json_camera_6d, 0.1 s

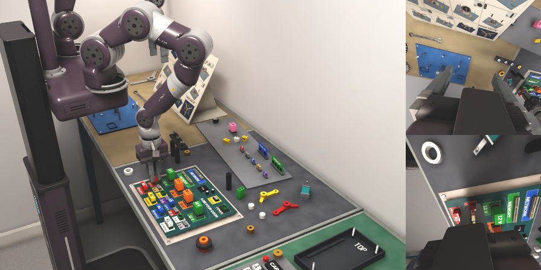R -160 137 1441, 3 88 47, 89 -24 38, 13. L -176 -318 1751, 3 88 48, 51 40 -76, 94. Base. Camera 846, -3 -88 -48
{"right": {"position": [-0.160, 0.137, 1.441], "rotation": [-0.448, -0.408, 0.795, 0.893, -0.237, 0.382], "gripper": 0.013}, "left": {"position": [-0.176, -0.318, 1.751], "rotation": [0.862, -0.265, 0.433, 0.506, 0.402, -0.763], "gripper": 0.094}, "base": [0.000, 0.000, 0.000]}

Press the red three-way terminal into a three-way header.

{"right": {"position": [-0.160, 0.139, 1.441], "rotation": [-0.449, -0.412, 0.793, 0.893, -0.236, 0.383], "gripper": 0.000}, "left": {"position": [-0.176, -0.318, 1.751], "rotation": [0.862, -0.265, 0.433, 0.506, 0.401, -0.763], "gripper": 0.094}, "base": [0.000, 0.000, 0.000]}
